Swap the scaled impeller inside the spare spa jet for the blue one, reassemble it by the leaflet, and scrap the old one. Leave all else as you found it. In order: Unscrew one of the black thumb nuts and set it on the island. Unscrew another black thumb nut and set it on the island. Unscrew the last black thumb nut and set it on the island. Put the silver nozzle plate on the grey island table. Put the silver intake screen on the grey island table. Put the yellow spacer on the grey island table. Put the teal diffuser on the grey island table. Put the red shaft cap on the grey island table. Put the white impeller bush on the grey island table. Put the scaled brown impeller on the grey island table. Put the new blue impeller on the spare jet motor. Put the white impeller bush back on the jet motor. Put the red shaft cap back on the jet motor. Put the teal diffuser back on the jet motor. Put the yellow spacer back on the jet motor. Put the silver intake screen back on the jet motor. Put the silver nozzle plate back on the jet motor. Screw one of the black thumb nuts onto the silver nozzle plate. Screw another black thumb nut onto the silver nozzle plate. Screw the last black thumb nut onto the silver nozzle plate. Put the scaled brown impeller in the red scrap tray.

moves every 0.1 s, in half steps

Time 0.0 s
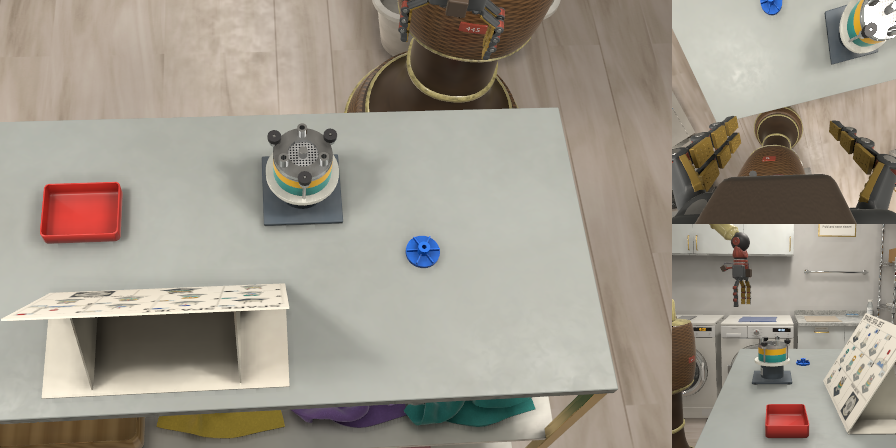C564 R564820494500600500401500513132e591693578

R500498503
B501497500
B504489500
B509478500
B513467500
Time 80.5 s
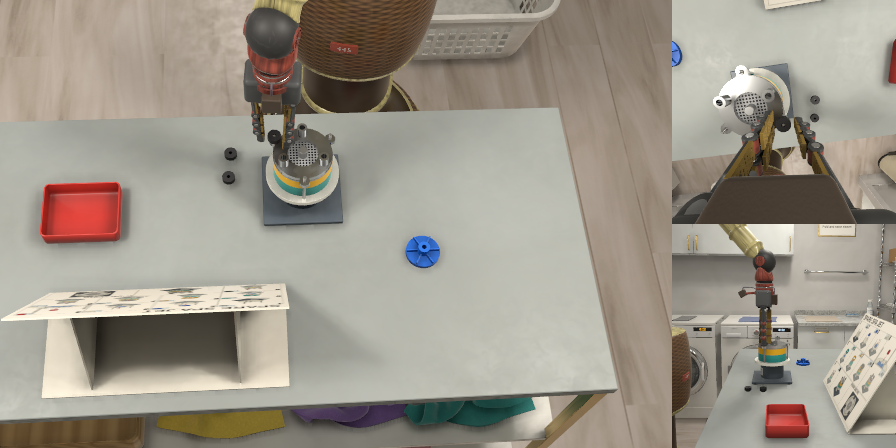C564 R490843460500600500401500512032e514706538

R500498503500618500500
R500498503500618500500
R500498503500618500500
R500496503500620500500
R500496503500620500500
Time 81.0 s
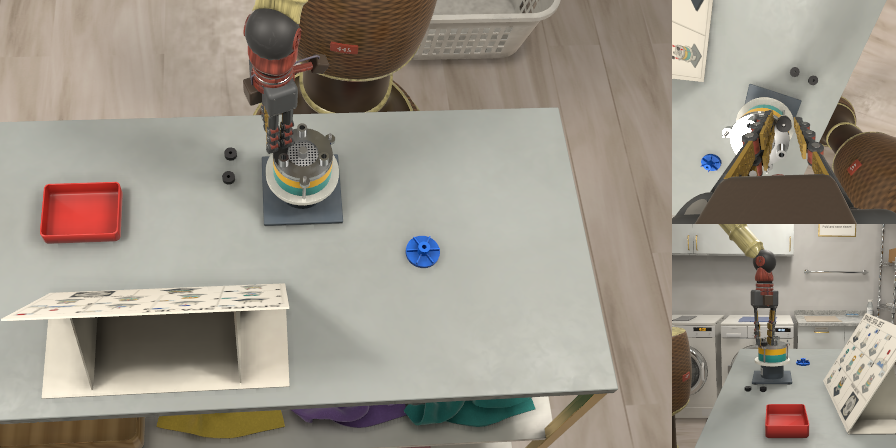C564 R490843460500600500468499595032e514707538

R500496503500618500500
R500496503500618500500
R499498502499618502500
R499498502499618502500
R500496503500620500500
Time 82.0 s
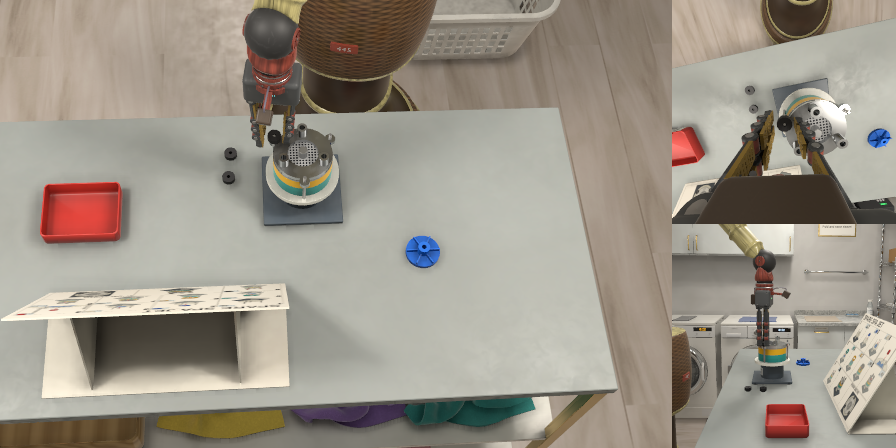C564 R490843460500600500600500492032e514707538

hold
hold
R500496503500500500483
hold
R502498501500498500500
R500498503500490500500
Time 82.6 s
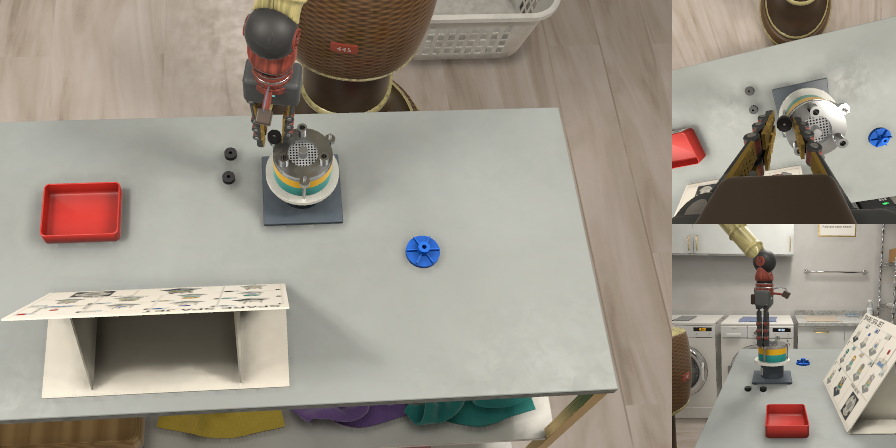C564 R490843460500600500600500493026e514707538

R500496503500448500500
R497496503500404500500
R499496502498386499500
R499496502498382499500
R499496502500380500490
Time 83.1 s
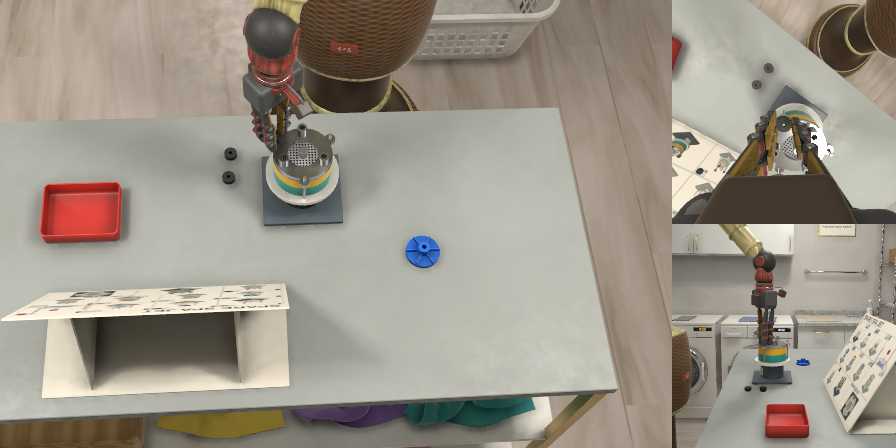C564 R490843460500600500566500575022e514707538

R499496502500380500500
R499496502500382500500
R499496502498382499500
R499496502498380499500
R499496502500380500500
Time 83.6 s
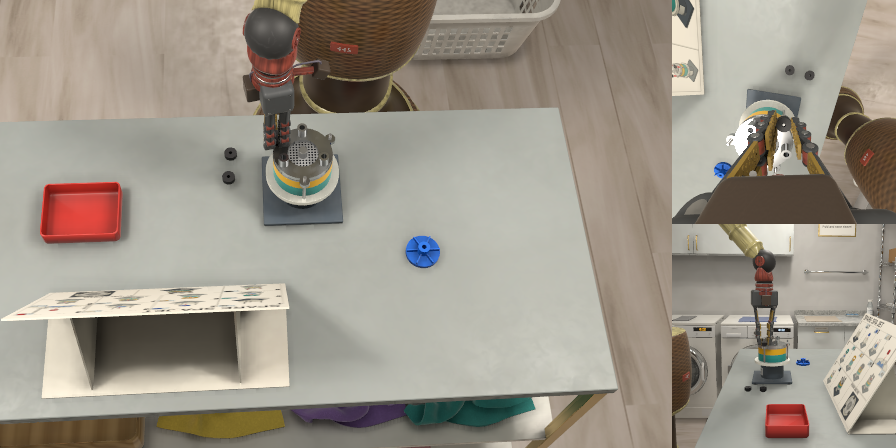C564 R490843460500600500461500592022e514707538

R499496502500382500500
R499496502500382500500
R499496502500380500500
R499496502500380500500
R499496502500382500500
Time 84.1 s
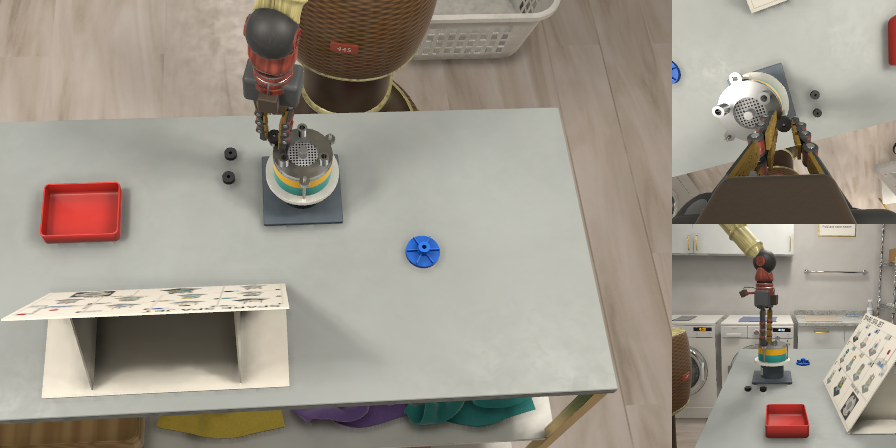C564 R490843460500600500400500505022e514707538

R499496502500382500500
R499496502498380499500
R499496502498380499500
R497496503500382500500
R497496503500382500500
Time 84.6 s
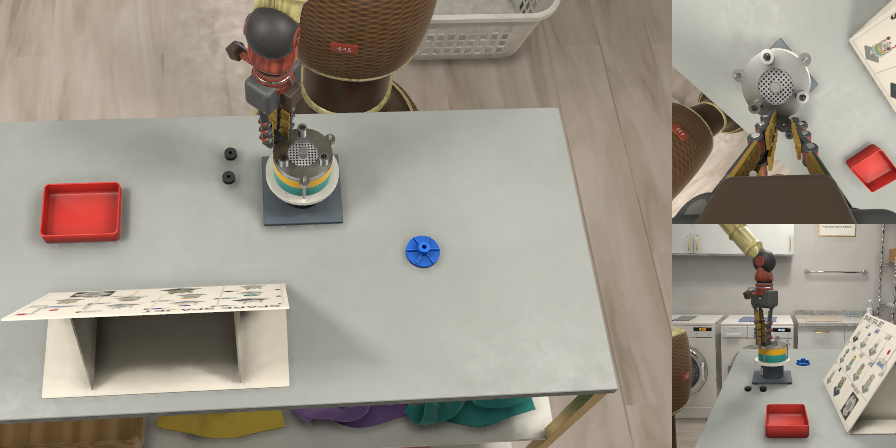C564 R490843460500600500452500412022e514706538

R497496503500382500500
R497496503500380500500
R497496503500380500500
R497496503500382500500
R497496503500382500500
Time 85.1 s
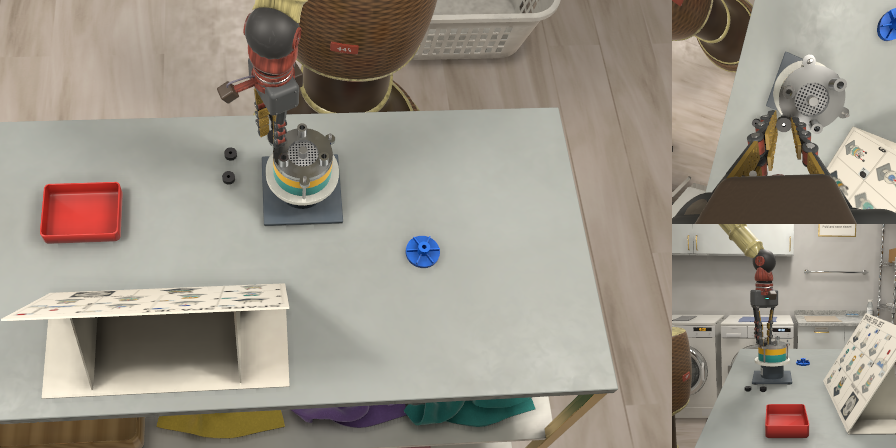C564 R490843460500600500558500418022e514706538

R497496503500388500500
R497496503500430500500
R497496503500476500500
hold
hold
R497496503500502500510
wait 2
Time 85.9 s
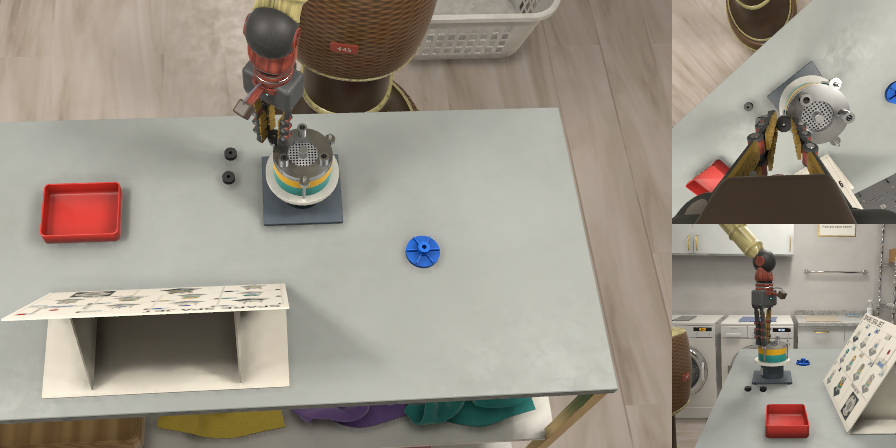C564 R490843460500600500586500449022e514706538

R497496503500510500500
R497496503500552500500
R499496502500596500500
R500496503500616500500
R500496503500620500500
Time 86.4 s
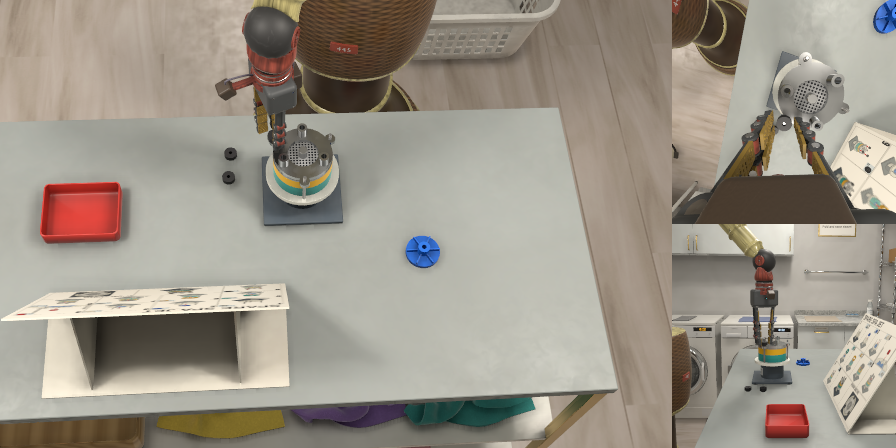C564 R490843460500600500532500405032e514706538

R500498503500618500500
R500498503500618500500
R499498502500620500500
R499496502500620500500
R500496503500618500500
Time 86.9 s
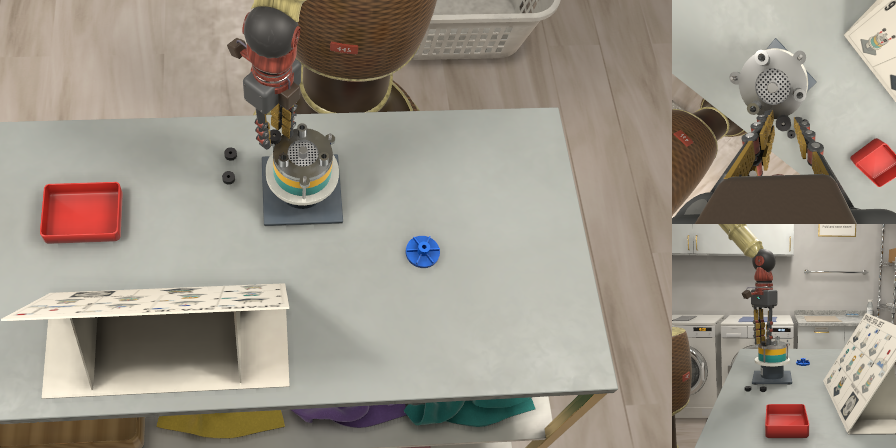C564 R490843460500600500429500430032e514706538

R500496503500618500500
R500498503500618500500
R500498500500618500500
R500498500500618500500
R500496503500620500500
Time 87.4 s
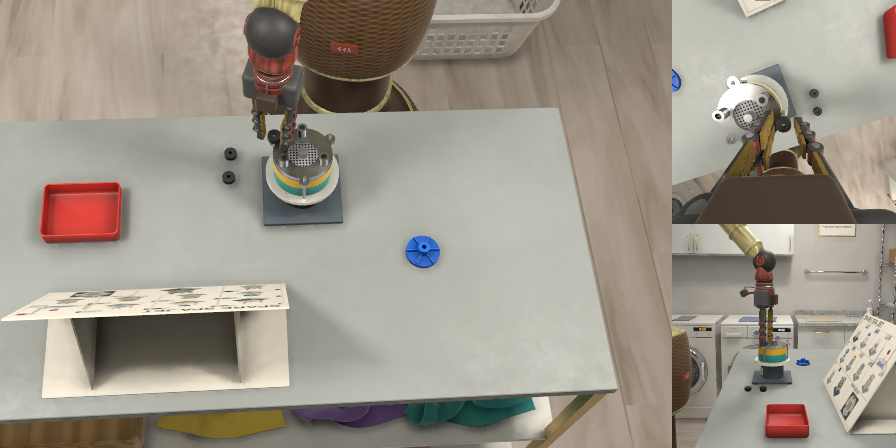C564 R490843460499600500406500533032e514706538

R500496503500620500500
R500496503500618500500
R500498503500618500500
R500498503498618499500
R500496503498618499500
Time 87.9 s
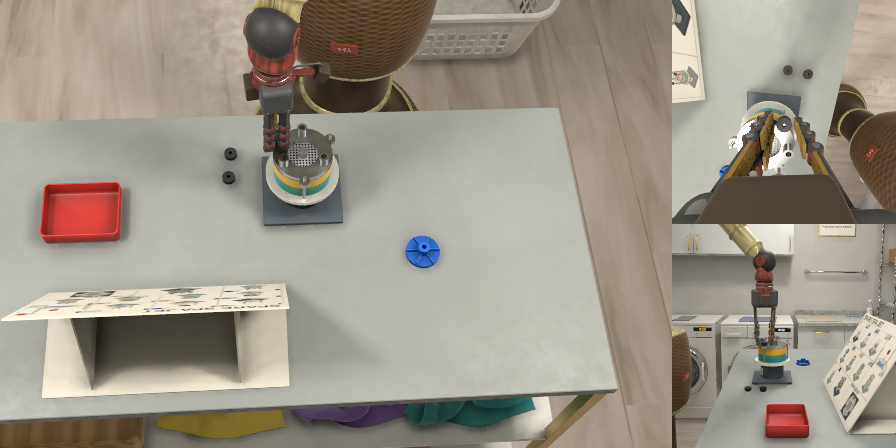C564 R490843460500600500489500599032e514706538

R500496503500620500500
R499496502500620500500
R499498502500618500500
R500496503500618500500
R500496503500618500500
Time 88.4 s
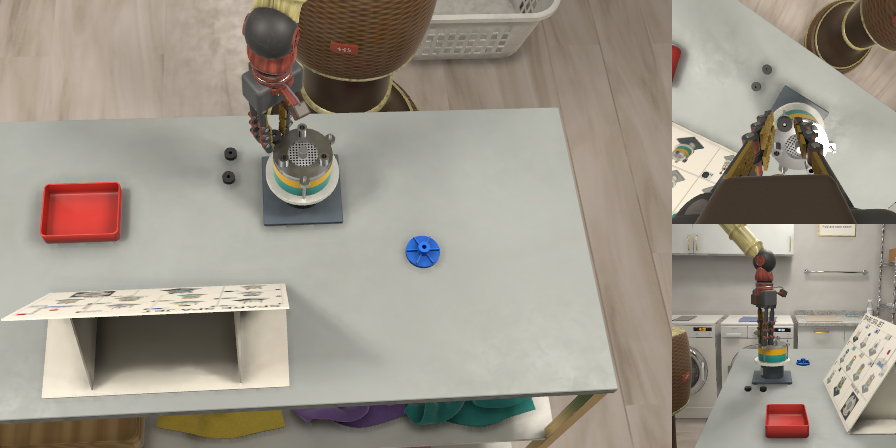C564 R490843460500600500585500553032e514706538

R500496503500618500500
R500498503500610500500
R500498503500570500500
hold
R499496502499504502500
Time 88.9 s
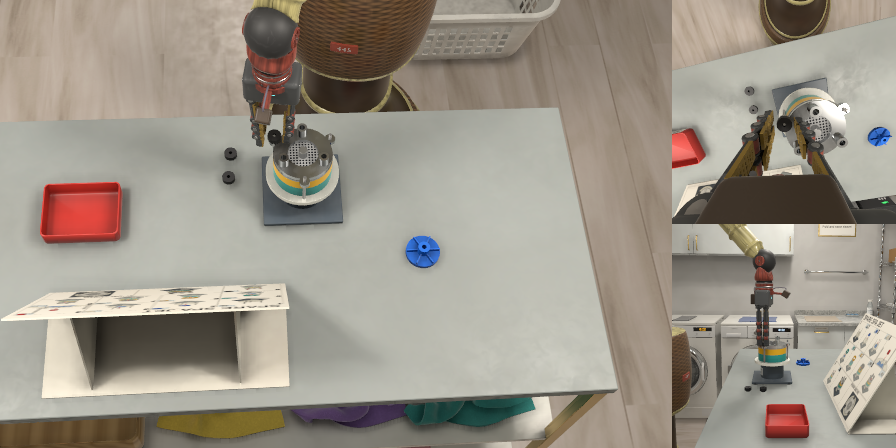C564 R490843460500600500600500491032e514706538

hold
hold
R502498501500498500483
hold
hold
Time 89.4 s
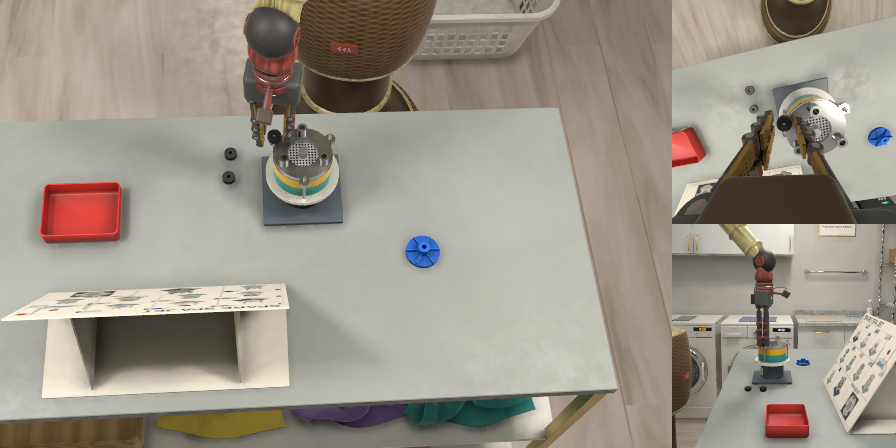C564 R490843460500600500600500492032e514706538

R500496503500490500500
R499496504500448500500
R500496503500406500500
R497496503500386500500
R497496503500380500500
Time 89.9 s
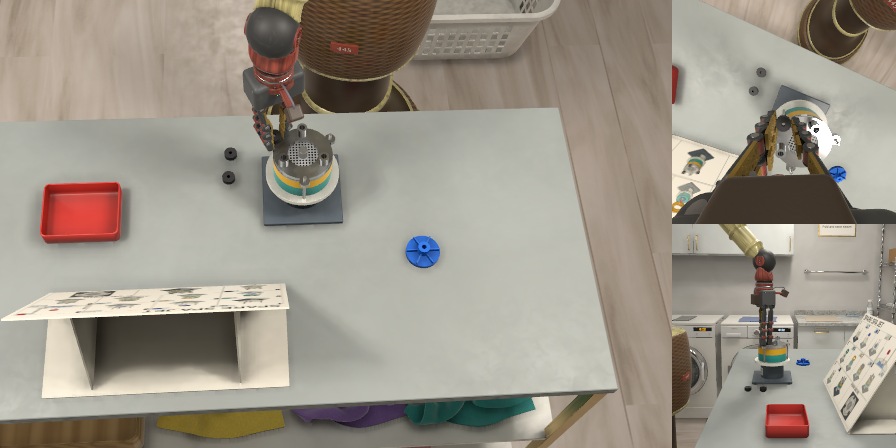C564 R490843460500600500581500558023e514706538

R497496503500380500500
R496496502500382500490
R496496502500382500500
R497496500500380500500
R497496500500380500500
